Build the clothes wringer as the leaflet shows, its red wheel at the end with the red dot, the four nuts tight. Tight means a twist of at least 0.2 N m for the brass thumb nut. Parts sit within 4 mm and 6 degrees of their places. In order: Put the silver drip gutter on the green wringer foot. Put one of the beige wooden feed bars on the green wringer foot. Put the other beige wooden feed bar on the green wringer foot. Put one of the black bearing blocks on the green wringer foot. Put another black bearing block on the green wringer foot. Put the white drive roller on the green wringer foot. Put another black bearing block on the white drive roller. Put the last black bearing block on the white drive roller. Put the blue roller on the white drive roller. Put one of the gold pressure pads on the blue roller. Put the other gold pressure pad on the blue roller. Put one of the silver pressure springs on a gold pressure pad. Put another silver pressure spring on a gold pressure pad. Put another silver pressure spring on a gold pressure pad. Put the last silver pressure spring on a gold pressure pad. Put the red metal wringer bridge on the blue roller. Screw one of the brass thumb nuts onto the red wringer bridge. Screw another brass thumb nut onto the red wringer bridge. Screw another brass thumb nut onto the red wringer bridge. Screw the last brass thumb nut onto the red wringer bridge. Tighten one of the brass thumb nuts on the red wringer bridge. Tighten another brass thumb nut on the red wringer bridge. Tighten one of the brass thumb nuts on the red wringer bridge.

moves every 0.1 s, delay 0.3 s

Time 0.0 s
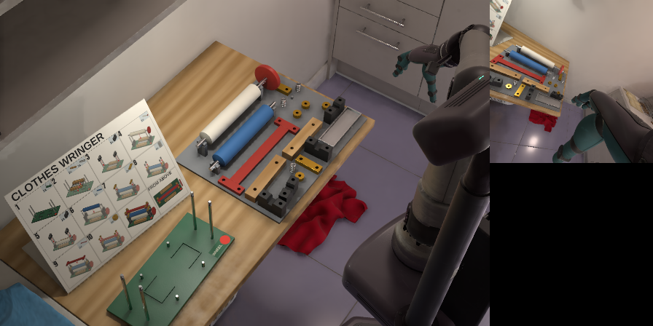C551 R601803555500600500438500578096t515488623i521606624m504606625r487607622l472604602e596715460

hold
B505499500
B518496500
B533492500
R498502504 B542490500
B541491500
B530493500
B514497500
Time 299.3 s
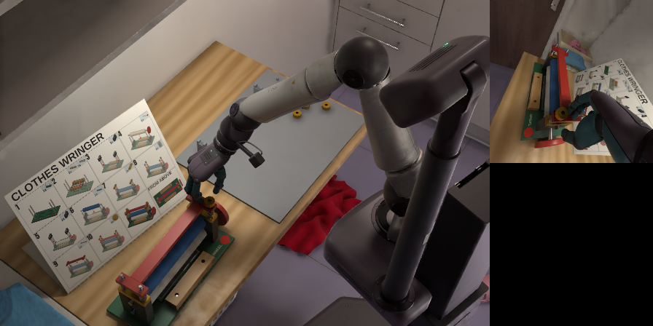C551 R473839500500600500411500454026t515527625i524569626m506566625r490540565l478539559e551724490

R527499477t507504500
R533499494t509509499
R522499516
R503500529t500501500
R489500536
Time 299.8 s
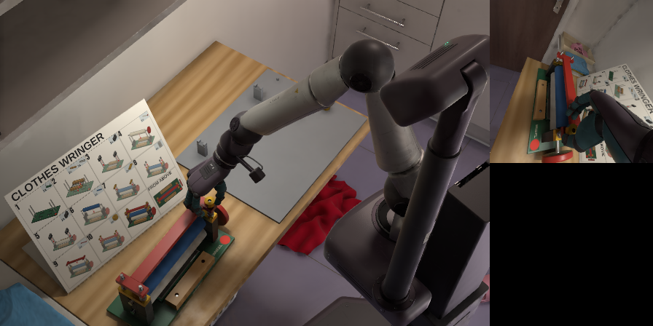C551 R476839488500600500411500454030t513522625i524567625m506567625r490540566l478539559e554722485

R483500540
R477500525m499491498e482510512
R472500504i498493499m500494499
R482500482i499492499m500499500
R499500471i500498500m500501500
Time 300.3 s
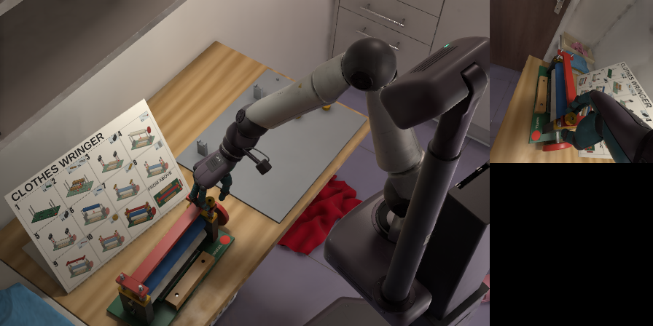C551 R477839496500600499412500453031t516527625i525574626m506571626r490540566l478539559e554722488

R512499466
R518498467i500501500
R527499477t507504500
R533499494t509509499
R522500516t503505499
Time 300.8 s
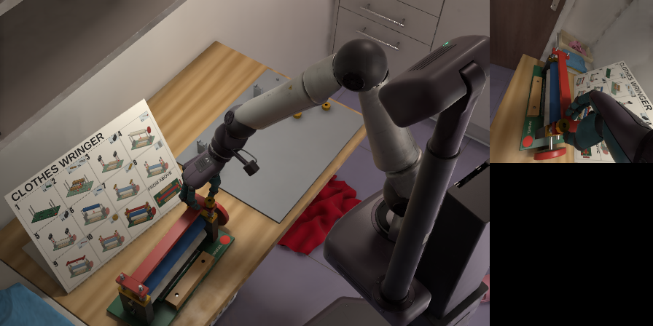C551 R472839494500600500411500454029t509523625i524567626m506567625r490540566l478539559e552723488

R503499529t500501500
R489500536t499499500
R483500541
R476500524m498491498
R472500503i498493499m499493498
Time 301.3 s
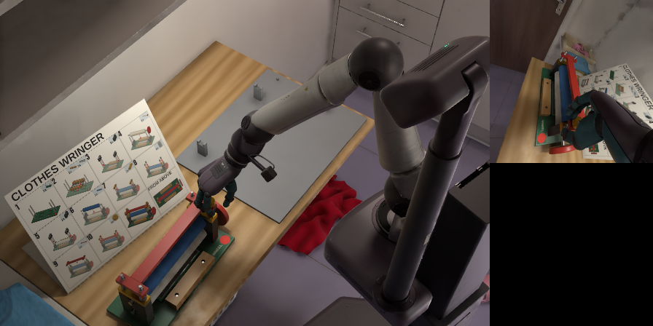C551 R481839491500600499412500453027t516527624i524567625m507571626r490540566l478539559e557721486

R483500482i499492499m500499500
R499499471i500498499
R512498467
R517498466i500501500m500501500
R527499477
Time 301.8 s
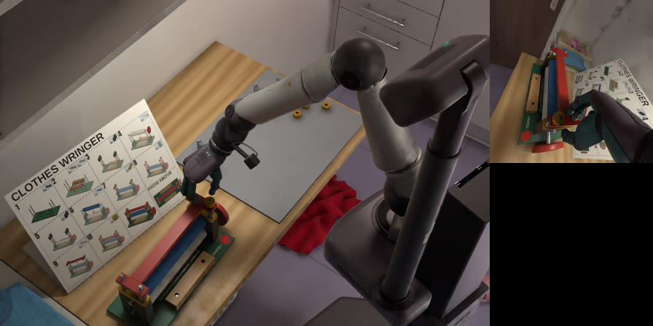C551 R471840498501600500411500454025t516526624i524567625m506566625r490540566l478539559e550724489

R533499494t508509500
R522500516
R503500529t500501500
R489500536e488508516
R483500541m499496499
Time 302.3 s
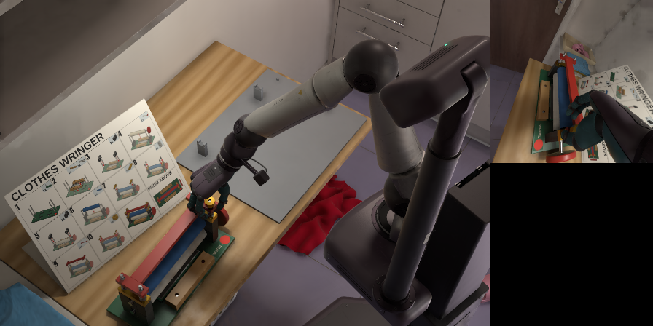C551 R478839488500600500411500454027t515525624i524567625m506567625r490540566l478539559e556721485

R477501525m498491498
R472500503i498493499m499493499
R483500482i498492499m500499500
R499499471i500498500
R512498467
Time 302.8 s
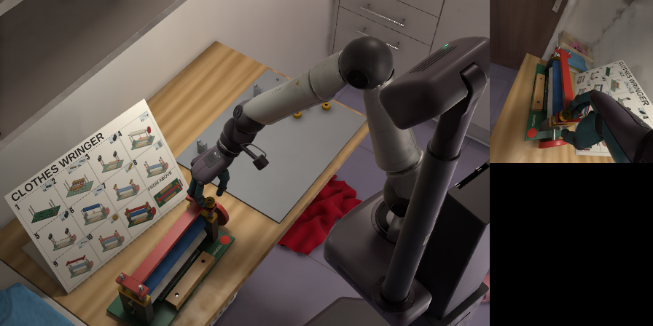C551 R476839499500600500411500454029t515527624i525574626m506568625r490540566l478539559e553723490

R517498467i500501500m500501500
R527499477t507504500i500501500
R533499494t509509499
R522500516t503505499
R503500529t500501500
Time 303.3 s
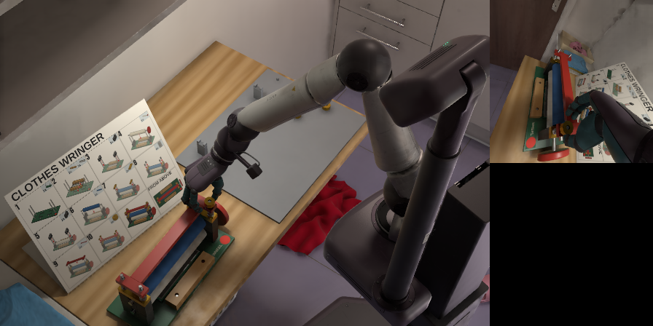C551 R473839493500600500411500454031t508520625i524566625m506567625r490540566l478539559e553723487

R489500536
R484500541t499499500
R484500528m499490498
R484500512i498492499
R488500499i498490498m500499499
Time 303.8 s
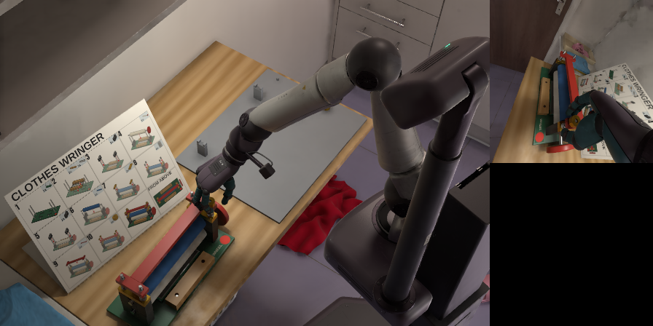C551 R479839493500600500412500453029t516527624i524567625m507575627r490540566l478539559e555722487

Ri500497499m500501500
hold
Ri500502501
hold
hold
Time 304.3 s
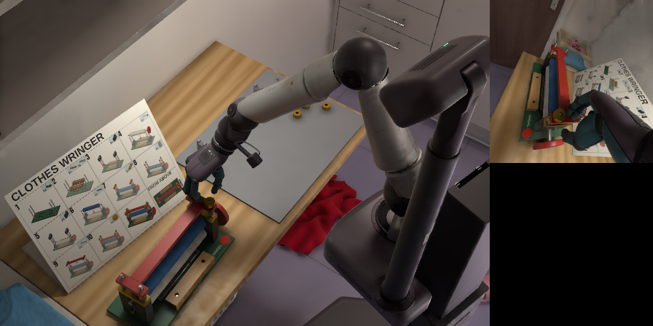C551 R473839500500600500411500454024t516526624i523566625m506566625r490540566l478539559e551724489

R494499496
R489499491
R495499483
R507499476
R515498469
R519499467
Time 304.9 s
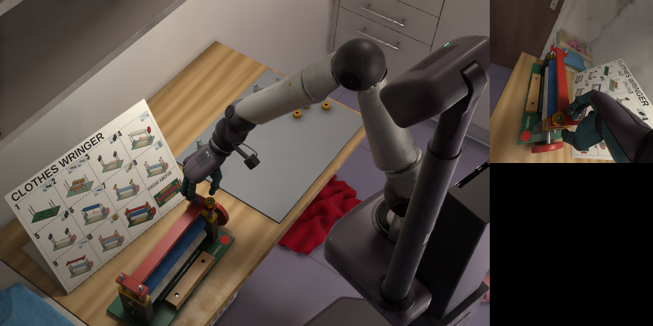C551 R471839498500600500411500454026t516526624i523568626m506567625r490540566l478539559e550724489

R528499476
R534499493t510509500
R522499516t504506500
R503500529t500502500
R489500536t499500500e487507516
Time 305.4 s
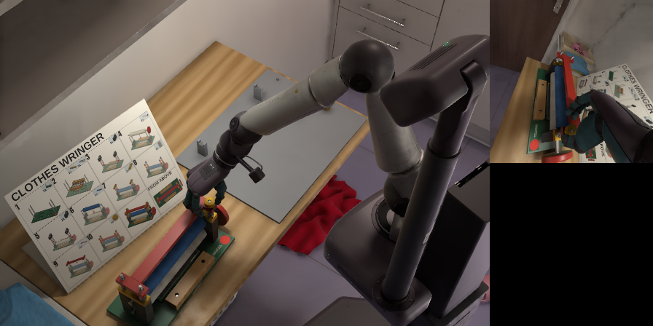C551 R476839488500600500411500454030t513522625i523568626m506567625r490540566l478539559e554722485

R483500541
R477500525t499499500m498491498
R472500504i499493498
R483500482i499492498m500499500
R499499471i500498499
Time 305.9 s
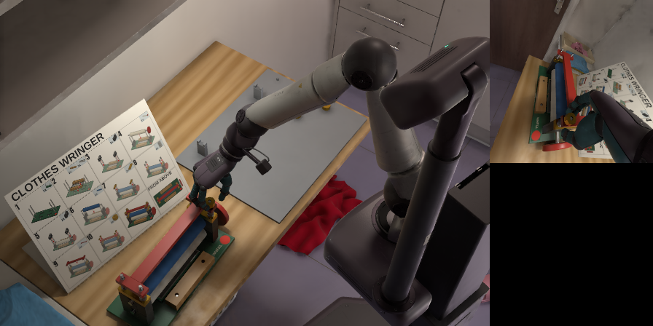C551 R477839496500600499412500453030t516527624i525574627m507571626r490540566l478539559e554722489

R512498466m501501500
R517498467i500501501m500501500
R527499477t507504500
R533499494t509509499
R522500516
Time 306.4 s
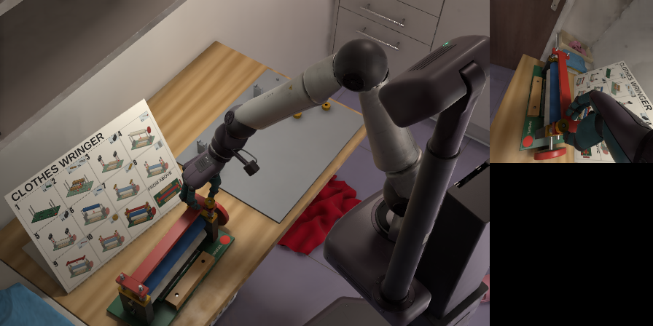C551 R472839494500600500411500454029t509523624i524566625m506567625r490540566l478539559e552723488

R503500529t500501500
R489500536
R484500541
R485500526m499491498
R487500508m499492498
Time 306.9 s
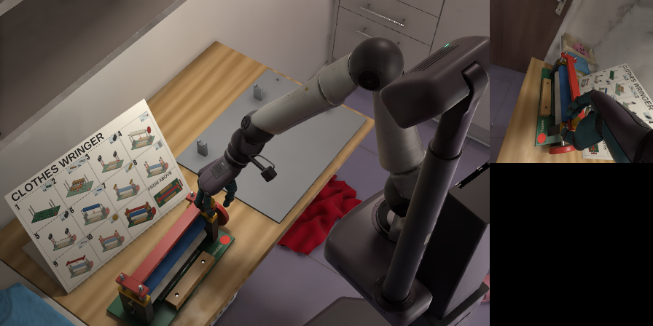C551 R481839491500600499412500453027t517527624i524567626m507571626r490540566l478539559e557721486

R494500489i498490498m500498500
R501499481i499494498m500501500
R505499482i500499499
R506499487
R505499493
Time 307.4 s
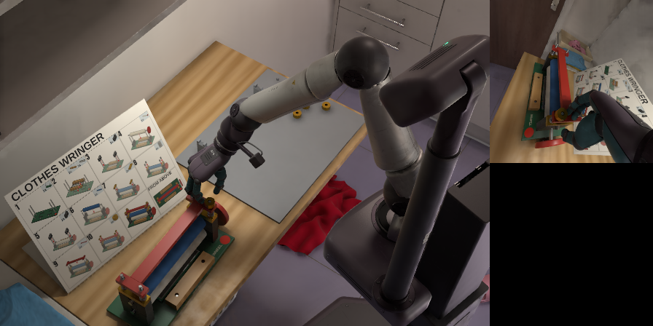C551 R474839499500600500411500454025t515526624i524567626m506565625r490540566l478539559e552723489

Ri500501501
hold
hold
hold
Rt499497500i500502500m500503500
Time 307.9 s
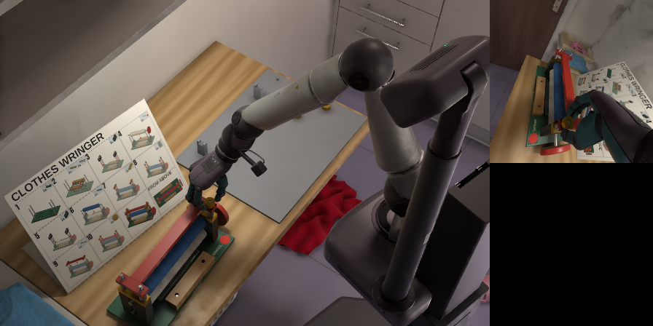C551 R476839494500600500411500454025t516527624i524567625m506567625r490540566l478539559e553722487

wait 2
Rt500499500
R502492501
R503480502
R508471512500502500500
R517470528500504500500
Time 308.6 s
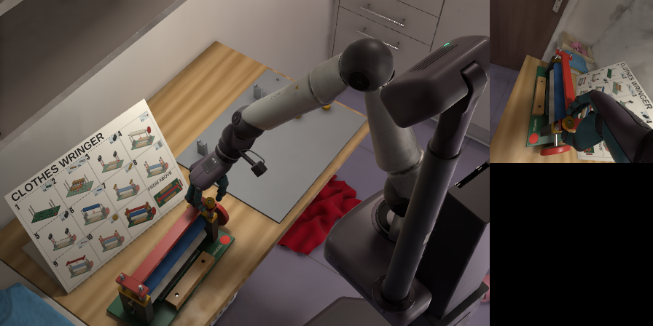C551 R476839494500600500411500454031t515524624i524569626m506570625r490540566l478539559e553722487

R526480545500506500500
R532494556500508500500
R535508561500508500500
R536516562500509500500
R537521562500509500500e496507527
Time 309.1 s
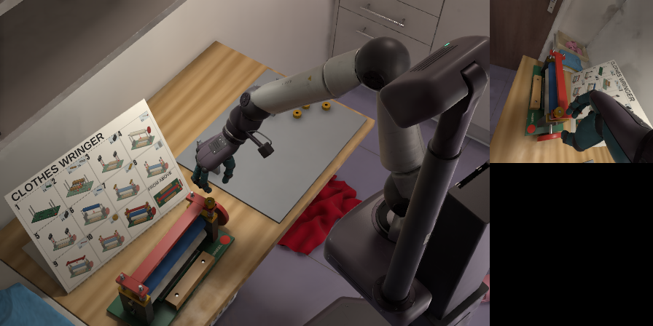C551 R481830503500600500409500458031t515524624i524570626m506570625r490540566l478539559e560720485

R537522562500510500500
R537523562500510500500
R536522563500510500500
R536522562500510500500
R537523563501510500500
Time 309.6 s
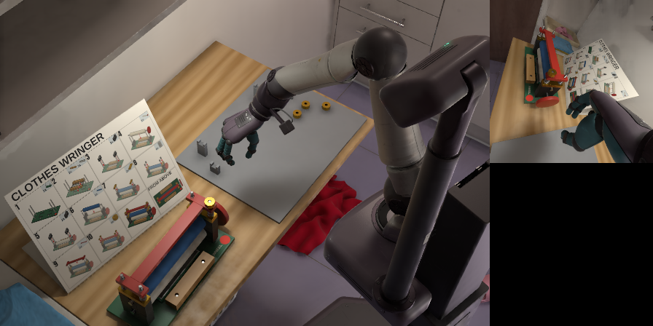C551 R495837528500600500405500470031t515524624i524570626m506570625r490540566l478539559e560721493

R537523562501511500500
R537523562501511500500
R536523561500510500500
R536523562500510500500
R536523562500510500500e504527542
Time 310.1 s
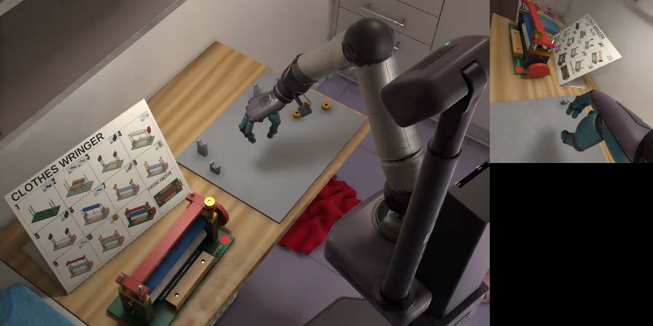C551 R507846551500600500402500482031t515524624i524570626m506570625r490540566l478539559e557727507

R537523562501510500500
R536522561501509500500
R534522559501509500500
R530521553500508500500
R526521545500507500500
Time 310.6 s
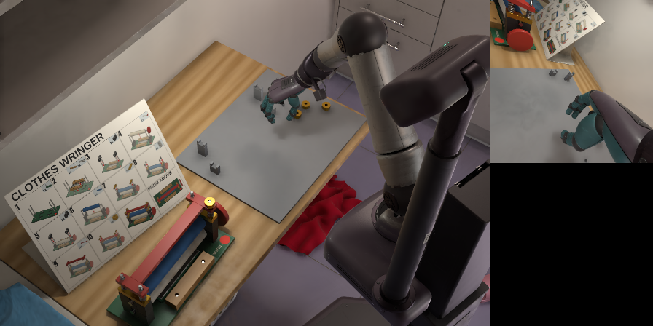C551 R523856579500600499400500498031t515524624i524570626m506570625r490540566l478539559e557737524

R521520534
R515519524501503500500
R509516514
R505512507
R502508502
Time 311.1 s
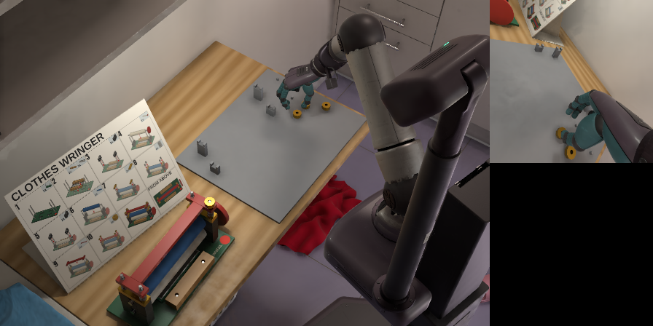C551 R534865598500600499400500507031t515524624i524570626m506570625r490540566l478539559e559749538

R501505500
hold
R500502499
hold
hold
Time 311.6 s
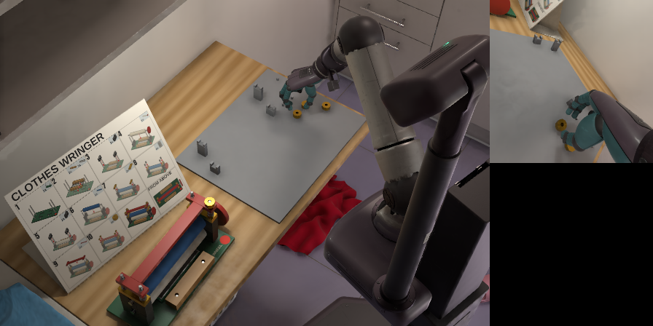C551 R536869601500600500400500508031t515524624i524570626m506570625r490540566l478539559e560754541

hold
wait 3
R501508499500499500500
R501516499500497500500
R501522499
R500520499
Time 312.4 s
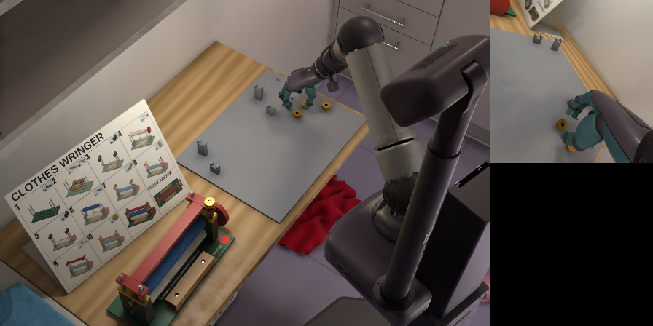C551 R535870601500600500400500508031t515524624i524570626m506570625r490540566l478539559e560754542

R500514499
hold
hold
hold
hold
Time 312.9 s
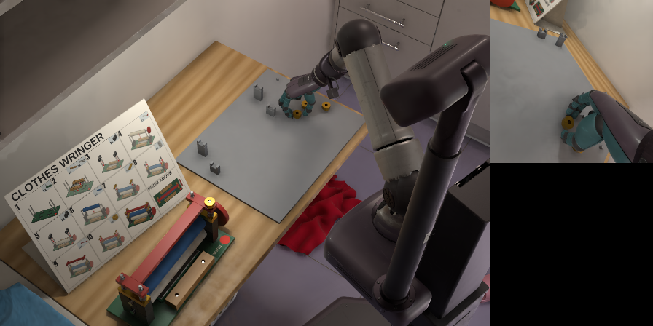C551 R535877601500600500400500506031t515524624i524570626m506570625r490540566l478539559e560759545

hold
hold
R500499499
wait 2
Rt500506500i500494500m500495500
hold
Ri500494500m500495500
Rt500505500i500496500m500495500
Rt500501499i500498499m501500500
Rt501514496i499492498m500495498r500500498l501500499
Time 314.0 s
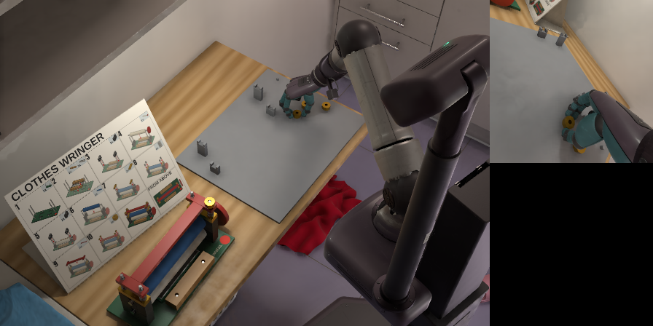C551 R535877601500600500400500506022t515528625i524565626m506566625r490540566l478539559e560760545

Rt503526490i498487495m499489495r500500497l501500497
Rt504534485i497482493m499484493
Rt505533485i497482493m499484492r500500497l501500497
R500498499t505533485i497481493m499483492r500500497
R499491497500499500500t504526490i497485495m499487494r500500497l500501498e503494498
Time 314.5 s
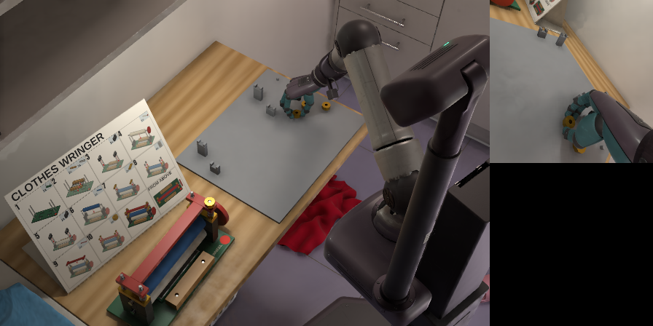C551 R535877601500600500400500506017t515531624i524562625m506564625r490540564l479539557e560760545

R497480495t503523491i497486495m500488495r500500497l500500498
R491470485500497500500t503521492i497487495m501490496l500500498
R481465472500496500500t503519494i498487496m501491497r500501497l500501498
R471465458500494500500t502518494i498488496m501492497
R465468449500493500500i498489496l500501499
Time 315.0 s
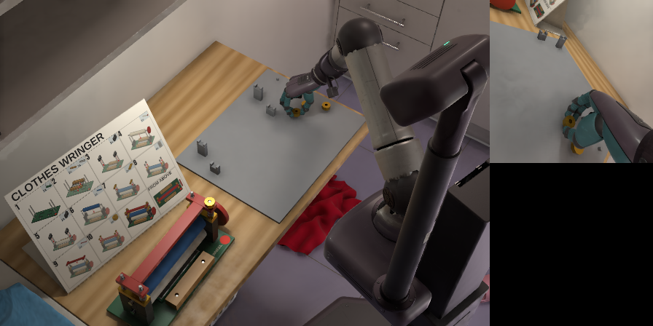C551 R535874600500600500400500505016t515532624i524563626m505563624r491540560l479539554e560758544

R462472444500492500500t502517495i498490497m500493497r499501499l500501499
R461474443500491500500r499501499
R461475442499491500500t503520493i498489496m499492496l500501499
R461475442499490500500t503519494m500492497r500501499
R460475441499491500500t503518494i498490496e496475463
